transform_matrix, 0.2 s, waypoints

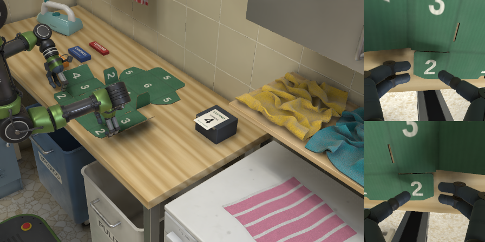R 435 -181 26, 0 16 -99, 1 -99 -16, 45, tips 0 -32 129, 12 30 131, -12 31 131. L 432 160 26, 0 -15 -99, 0 -99 15, 45, tips 0 31 129, 12 -30 131, -12 -31 130. Base. Camera -244 -1383 1102, 53 60 -60, 76 -64 3
right matrix: 1.000 0.010 -0.004 0.435 0.011 -0.988 0.155 -0.181 -0.002 -0.155 -0.988 0.026; gripper: 0.045; thumb: 0.000 -0.032 0.129; index: 0.012 0.030 0.131; middle: -0.012 0.031 0.131
left matrix: 1.000 0.002 0.000 0.432 0.002 -0.988 -0.154 0.160 0.000 0.154 -0.988 0.026; gripper: 0.045; thumb: 0.000 0.031 0.129; index: 0.012 -0.030 0.131; middle: -0.012 -0.031 0.130
base: 0.000 0.000 0.000

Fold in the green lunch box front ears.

right matrix: 1.000 0.011 -0.004 0.434 0.011 -0.988 0.156 -0.179 -0.002 -0.156 -0.988 0.017; gripper: 0.046; index: 0.012 0.030 0.130
left matrix: 1.000 0.003 0.000 0.433 0.003 -0.988 -0.155 0.160 -0.001 0.155 -0.988 0.018
